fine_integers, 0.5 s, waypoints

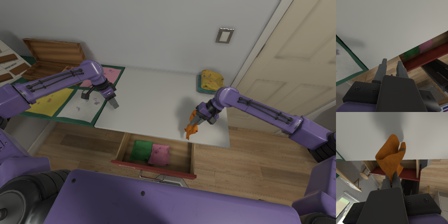R 432 -77 952, -20 47 -86, -11 -88 -45, 7. L 474 361 972, -9 -11 -99, -61 -78 14, 29. Base. Head 9 57. Camera 119 10 1520, 53 8 -84, 15 -99 0
43222,-7670,95218,-26420,836,3029,725,47432,36094,97187,28430,-9738,-705,2949,0,0,0,1495,9996

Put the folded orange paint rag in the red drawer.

50373,-9450,93299,-23536,1162,2438,627,47437,36104,97176,28430,-9739,-713,2949,1,-1,-2,1495,9995
